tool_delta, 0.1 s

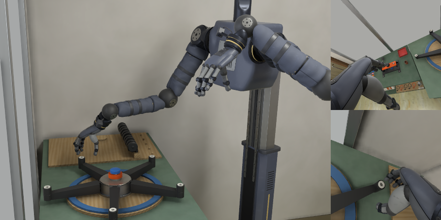R -343 698 1776, 0 100 0, -99 0 14, 64, tips 15 11 124, 21 89 125, 4 91 126, -13 83 121, -27 86 109. L 156 288 1289, 0 100 0, 86 0 52, 96, tips 15 12 123, 21 -106 124, 4 -106 125, -13 -107 122, -28 -104 102. Base. Camera 796, 0 27 96, 100 -2 0

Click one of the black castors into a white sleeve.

R455494489500500513494t500500500i500495500m500493499r500500500l500500500 L500502500500500500500t500500500 B500500500
